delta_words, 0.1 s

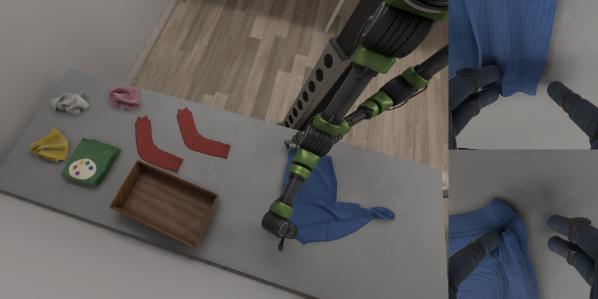R 257 1029 -18, 0 100 0, -96 0 28, 46, tips 0 -32 146, 12 31 147, -12 31 146. L 376 1029 379, 0 100 0, -96 0 28, 46, tips 0 32 145, 12 -31 146, -12 -31 146. Base. Camera 1835, 1 94 34, 100 -1 0

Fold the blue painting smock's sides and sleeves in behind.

R left 4 away 1t500499500i500501500m500500500 L left 4 away 1 close 1t500500500i500500500m500500500 B500500500
